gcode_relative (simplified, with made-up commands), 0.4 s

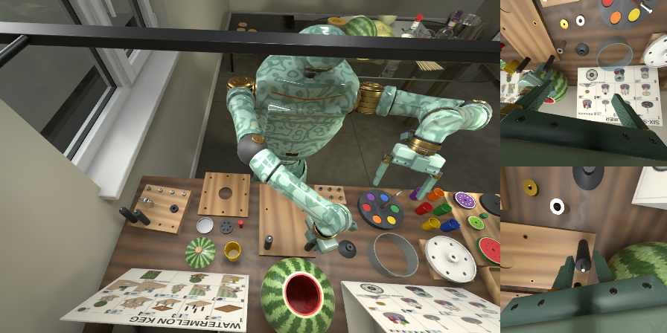R 584 37 112, 1 0 -100, 93 36 1, 35. L 473 249 309, 48 -16 -86, 34 94 1, 110. Base. Camera 810 -176 877, -56 -2 -83, -5 100 1

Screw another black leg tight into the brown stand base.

T1 G91 G1 X0.0 Y0.0 Z-0.3 A-0.2 B0.0 C9.6 S35.1
